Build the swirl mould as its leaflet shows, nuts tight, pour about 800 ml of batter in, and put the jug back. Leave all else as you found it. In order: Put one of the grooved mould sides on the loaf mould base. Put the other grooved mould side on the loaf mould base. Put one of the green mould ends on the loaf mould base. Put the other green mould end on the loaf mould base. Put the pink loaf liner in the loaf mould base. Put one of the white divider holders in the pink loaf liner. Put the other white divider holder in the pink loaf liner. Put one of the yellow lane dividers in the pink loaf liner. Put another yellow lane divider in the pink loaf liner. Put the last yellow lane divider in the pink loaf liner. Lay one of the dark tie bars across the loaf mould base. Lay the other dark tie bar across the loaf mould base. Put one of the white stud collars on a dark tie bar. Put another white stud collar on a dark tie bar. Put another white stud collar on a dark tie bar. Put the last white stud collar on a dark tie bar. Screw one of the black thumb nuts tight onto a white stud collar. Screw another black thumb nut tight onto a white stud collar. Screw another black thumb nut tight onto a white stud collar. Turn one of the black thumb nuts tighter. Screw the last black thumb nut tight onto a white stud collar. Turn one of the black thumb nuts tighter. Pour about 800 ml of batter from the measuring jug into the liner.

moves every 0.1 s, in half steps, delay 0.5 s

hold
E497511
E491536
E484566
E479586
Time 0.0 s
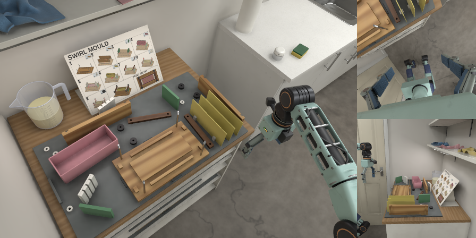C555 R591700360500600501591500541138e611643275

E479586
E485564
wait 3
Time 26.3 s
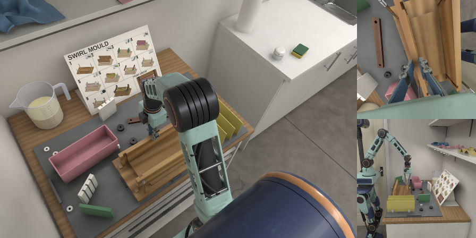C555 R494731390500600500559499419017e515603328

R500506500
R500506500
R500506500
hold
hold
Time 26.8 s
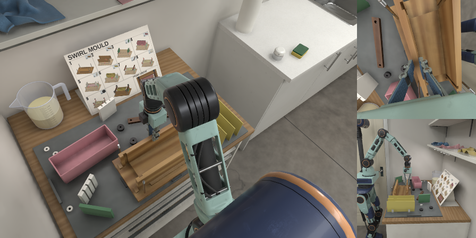C555 R494731390500600500559500419017e515603329

R498504499501500498518
hold
hold
hold
hold
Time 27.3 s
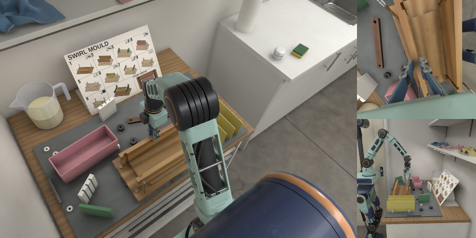C555 R494732390499600499559500419017e515603329

hold
R500484500
R500464503500498500504
R502444507500494500500
R505438516500488500500
R512452544500470500500
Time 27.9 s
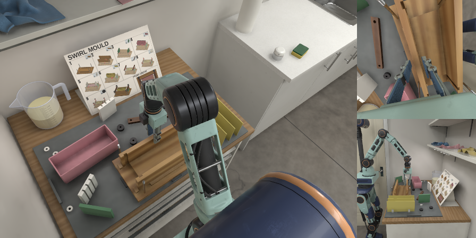C555 R494733390500600500559500419035e515603329

R518470573500448500500
R524490592500434500500
R526500599500430500500
R526502602500426500500
R526502602502426501500
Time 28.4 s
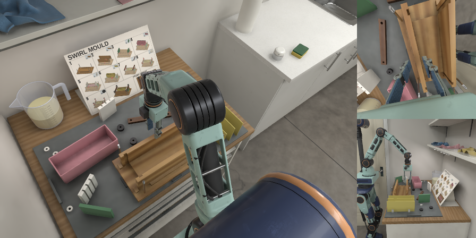C555 R494722392500600500563500422039e518600325

R528502603502426501500
R528502600502426501500
R525504601502428501500
R523504600502428501500
R524508595502432501500
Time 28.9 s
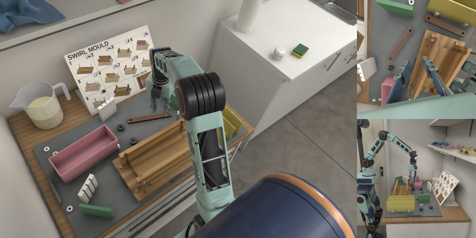C555 R501718415500600500595500470039e521608340

R521516586503440502500
R516534559504456501500
R508546533503476500500
R499542514503490500500
R498534506
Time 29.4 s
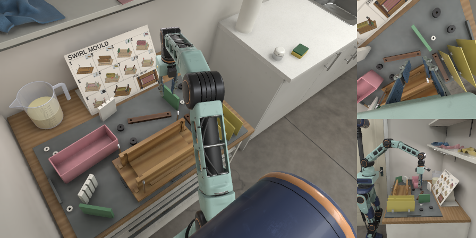C555 R509719445500600499590500543039e528633364

R499516502
R500506500
hold
hold
R502514501
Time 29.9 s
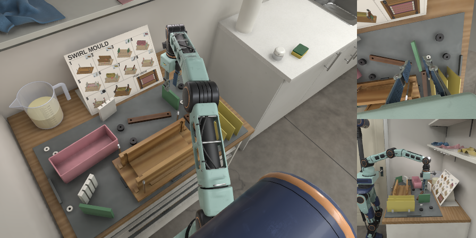C555 R512729457499600500574500567039e528647371

R502528501
R502540501
R500542500500498500500
R500536500
R500526500
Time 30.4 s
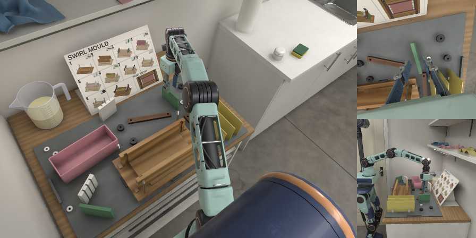C555 R512730457499600501574500567039e528647371

R500512500
R500504500
hold
R499500502500500500460
hold
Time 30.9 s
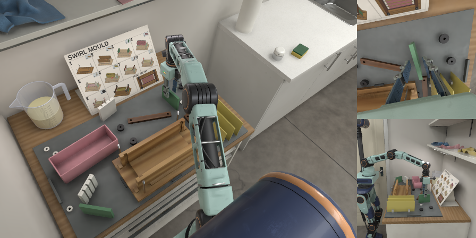C555 R512740457499600501574500567039e528651372

hold
hold
hold
hold
hold
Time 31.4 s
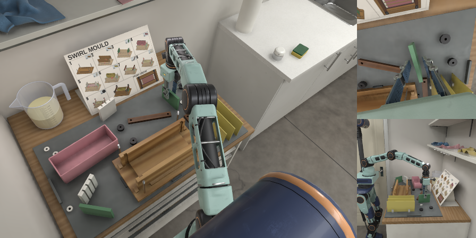C555 R512741457500600501574500567037e528651372

hold
hold
hold
R500482500
R501460498
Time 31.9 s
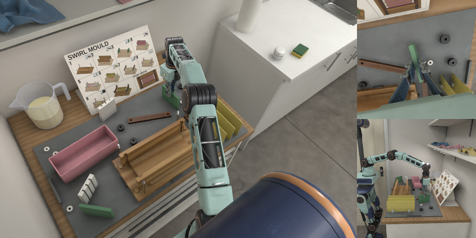C555 R512741457500600501574500567011e528651372

R502432494
R505418486
R512410467499502502500
R519416444499504502500
R525430426500504500500
R530444415498504499500e530398430
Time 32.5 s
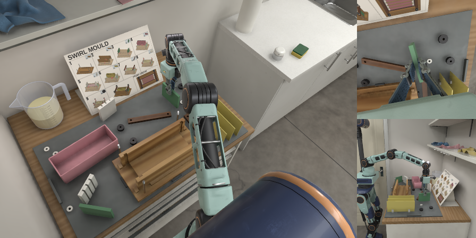C555 R512733456500600501574500567011e529647371

R534454408498506499500
R535456406
R533458405497504500500
R532458407497506500500
R532460407
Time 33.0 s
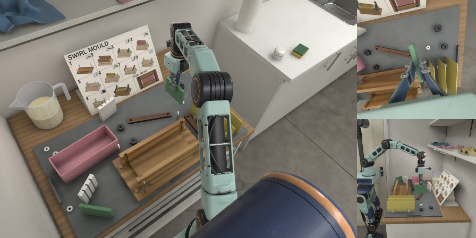C555 R516715443499600502575499566011e532626360

R532464407497504500500
R530484413497504500500
R528510426497504498500
R519538452
R508554476497502500500
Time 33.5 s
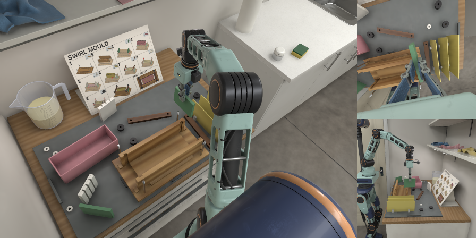C555 R525703418499600503578499562011e539604338

R503552492
R501538498500500500500
R500518500
hold
R500498500
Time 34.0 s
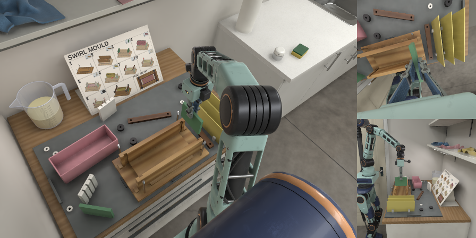C555 R532705399500600501580499560011e541594320

hold
R500500500
R497504500
R497510500501498498500
R497514500
R498516499
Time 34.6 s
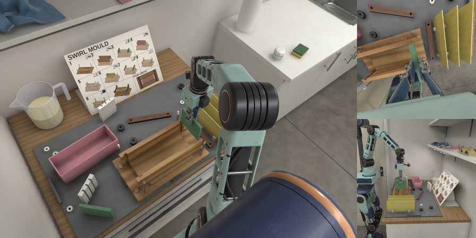C555 R532712398499600501580500560011e541596323

R500528500
R500540500
R500550500
R500554500
R502556501
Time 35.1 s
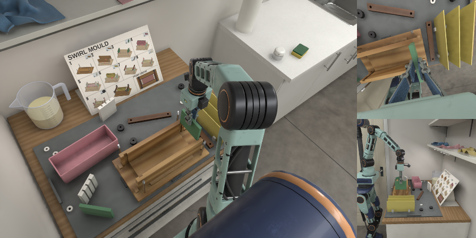C555 R531714398500600502580499560011e540596324

R500554500
R500540500
R499528502
R500522500
R500518500
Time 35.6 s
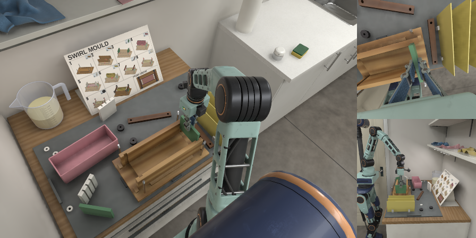C555 R531726398500600501580499560011e540599330

R500510500
hold
hold
R500502500500500500519
hold
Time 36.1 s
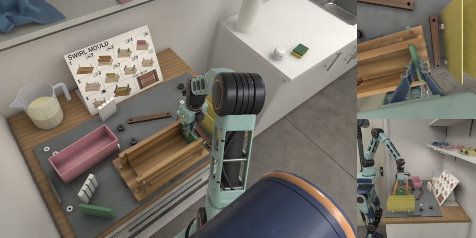C555 R531736399500600502580499560011e540603337

R500500500
hold
hold
hold
hold
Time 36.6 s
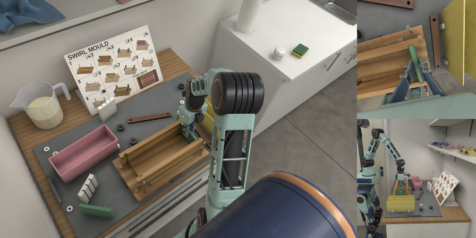C555 R531737399500600501580499560019e540603338

hold
R500482500
R500462500
R495438496
R490424490500498500510
R468434469500490500500
R447456448500484500500
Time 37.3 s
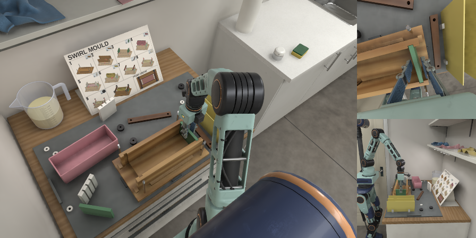C555 R531736399500600501580499560030e540603338

R432480434498482499500
R424494428498480499500
R425502427498480499500
R423502425499480502500
R425500427499480502500
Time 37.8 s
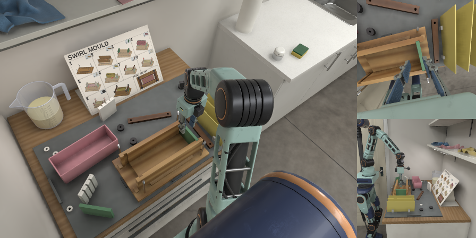C555 R527721394500600502577499564040e539597326

R423502425497480500500
R425502427497480500500
R425502427499480502500
R423500425499480502500
R424502424499480502500
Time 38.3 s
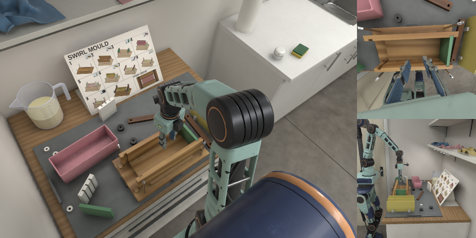C555 R506719375500600502564498577040e535592314

R425502427499480502500
R423502425497478500500
R424500428498480499500
R424502428500480500500
R425502427499480502500
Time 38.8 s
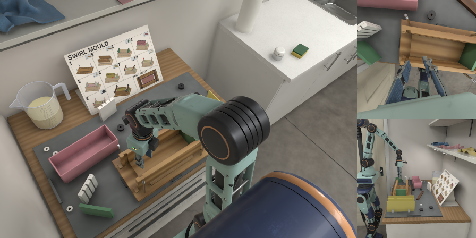C555 R485719355500600502548498588040e531591307

R425502427499480502500e471510516
R425506429499480502500e463514520
R429516435499482502500
R450534450499486502500
R468548469499492502500
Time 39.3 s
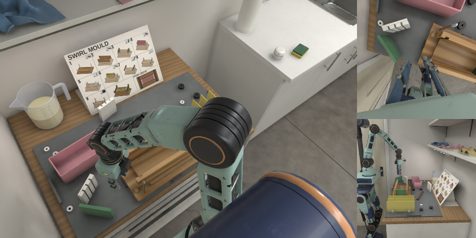C555 R462720333501600502528498596040e523592306

R485544486499496502500
R495534496
R500518500
hold
hold
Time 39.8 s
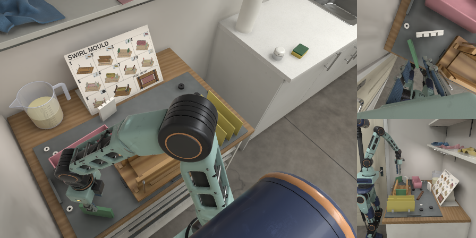C555 R447725319500600502515498599040e513596310

hold
hold
R496512502
R493524502497500500500
R496534502
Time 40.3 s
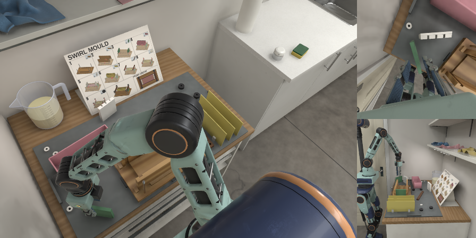C555 R446731317500600501514499599040e507599313

R499538502
R500534500
R500524500
R502512501
hold
hold
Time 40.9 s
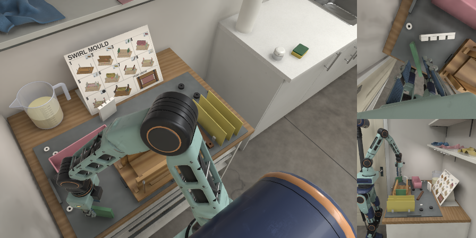C555 R445736318500600500514500599040e505601316

R498500499502500501460
hold
R501500498
hold
hold
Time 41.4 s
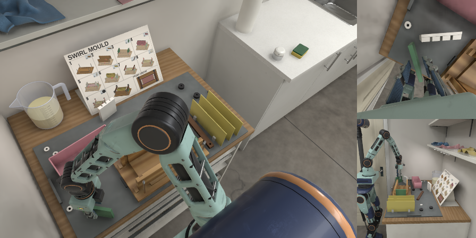C555 R445741318500600500514500599040e501603317

hold
hold
hold
R500480500
R500458500
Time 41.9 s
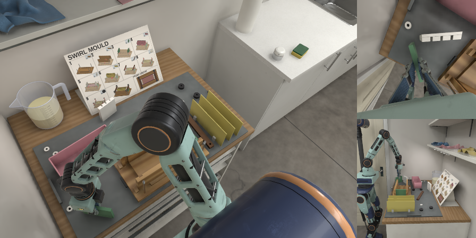C555 R445741318499600500514500599011e501603317

R500430500
R499406502
R502394504498502499500
R508394509498508499500
R525410534498520499500
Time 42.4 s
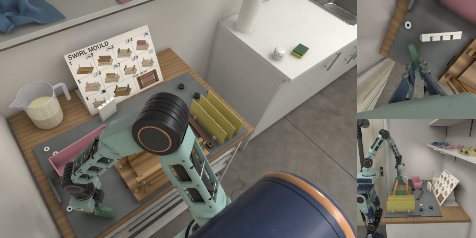C555 R445740318499600500514500599011e502602316

R543436559498534499500
R558458580498544499500
R564472588500550500500
R567480587500550500500
R566482586501550498500
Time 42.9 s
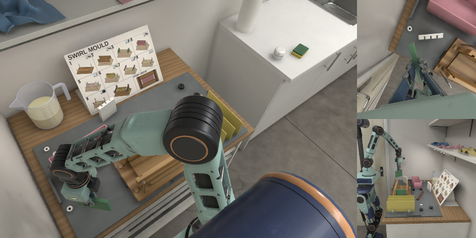C555 R447713320499600501518500598011e520592305

R564486588501550498500
R559496581501546498500
R546522559501534498500
R527544535501520498500
R511548516501508498500
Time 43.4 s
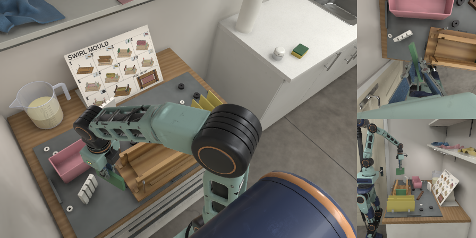C555 R461704339498600500553501585011e528590301

R504538505
R500520500
hold
hold
hold
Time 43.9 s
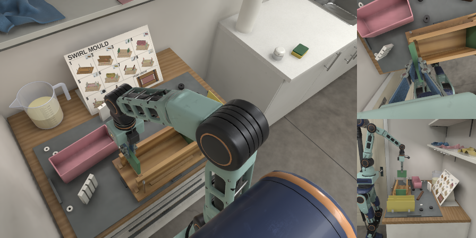C555 R475707357499600500580501560011e529591305

R500504500503500500500
R500510500
R500514500
R500518500
R500530500
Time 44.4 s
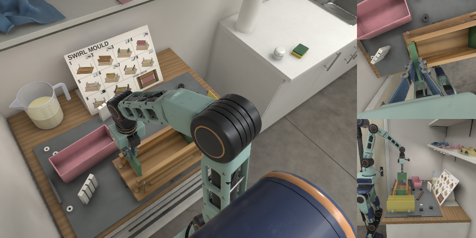C555 R475712357499600500580500560011e528591308

R500542500
R499552502
R500554500
R500554500
R500548500
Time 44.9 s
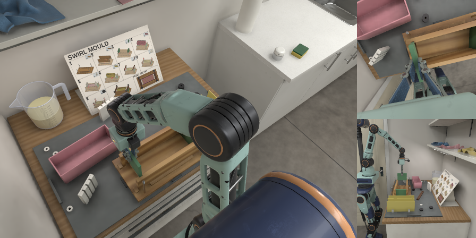C555 R475716357500600501580499560011e526592310

R502538501
R502526501e496510519
R500520500
R500516500
R500510500
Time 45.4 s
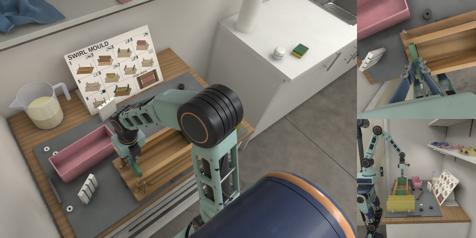C555 R475729357500600501580500560011e522595317

R500502500
hold
hold
R500502500502500501519
hold
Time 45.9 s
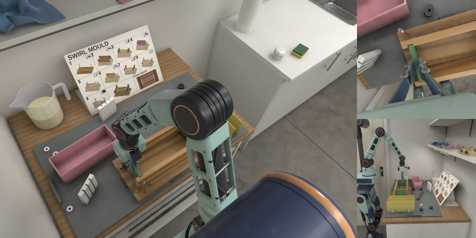C555 R475736358499600501580500560011e519598323

hold
hold
hold
hold
hold
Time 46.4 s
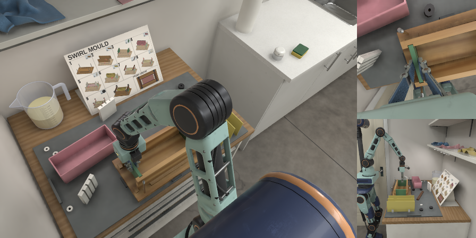C555 R475737358499600502580500560023e519598323

hold
R500482500
R500460500
R497436500500502500500
R490424503498508499500
R466436512498526499500
R440456523500548500500
R419482532498568499500
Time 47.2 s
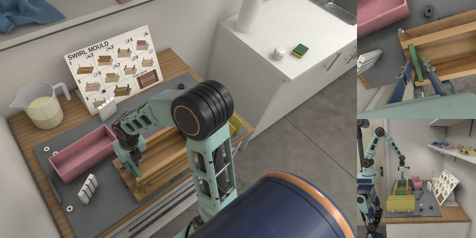C555 R475733358499600502580500560030e521597320

R404496536500580500500
R400506538500582500500
R400504538500582503500
R401504539500582503500
R400504538500582503500
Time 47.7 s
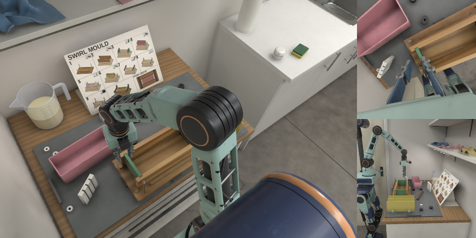C555 R466719361499600502593500537030e522595315

R404510536502576501500
R417518531502566501500
R444534521502548504500
R469548512502528504500
R488544506502512501500
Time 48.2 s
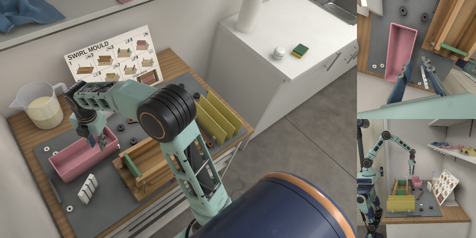C555 R440719372500600500593500462030e503606325

R496534502
R500518500
hold
R502500501
hold
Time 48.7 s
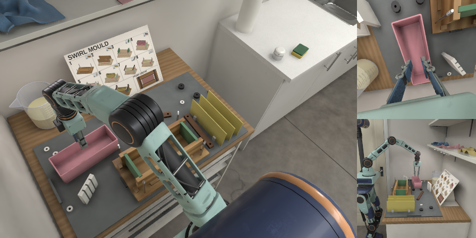C555 R424728377499600500566501425030e488619329

hold
hold
R501512498
R503528500
R503544500
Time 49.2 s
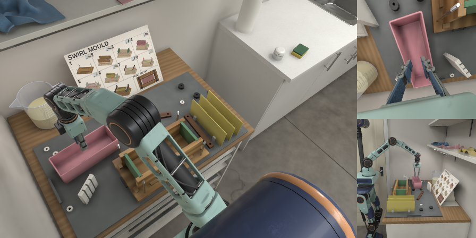C555 R423731378499600501566501425030e486621330

R502554501e492520517
R500558500
R500558500
R498552499
R500544500
R500532500
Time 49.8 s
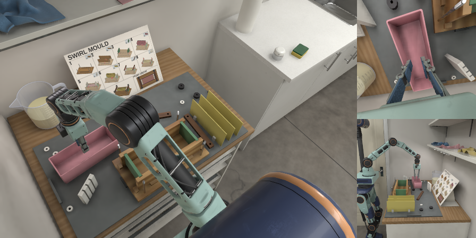C555 R424736378499600501566501425030e485623331

R500524500
R500514500
hold
hold
hold
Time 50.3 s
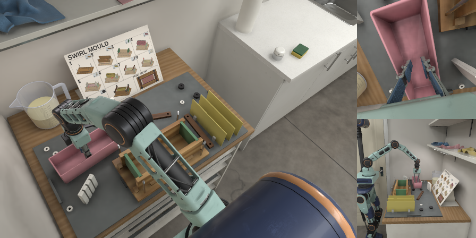C555 R424751378500600500566501425030e481630335

R500500500500500500536
hold
hold
R500498500
hold
hold
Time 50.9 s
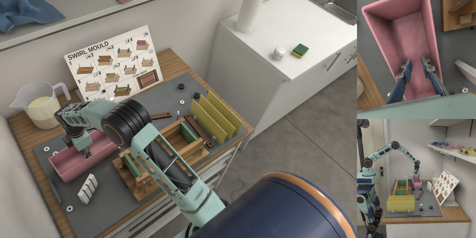C555 R424754378499600501566501425030e480631335

hold
hold
hold
hold
hold
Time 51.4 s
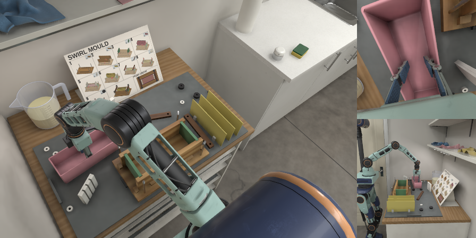C555 R424754378499600501566501425053e481631335

R500498500
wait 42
R500488500
R500472500
R500446500
R501418498
R504402501
R513396502
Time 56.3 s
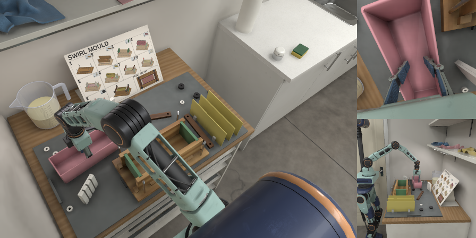C555 R424754378499600501566501425057e480631335

R532402507
R553412512500502500500
R574428518
R590452520498504499500
R602470524498504499500
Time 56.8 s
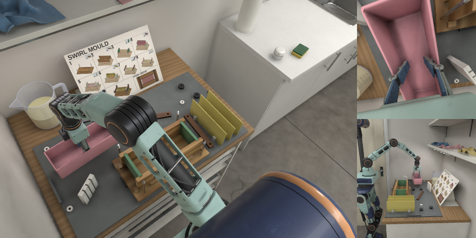C555 R424738378499600501566501425057e485623332

R605484523500504500500
R606490522500504500500
R603490522498504499500e555476496
R605490523498504499500
R606490524498504499500
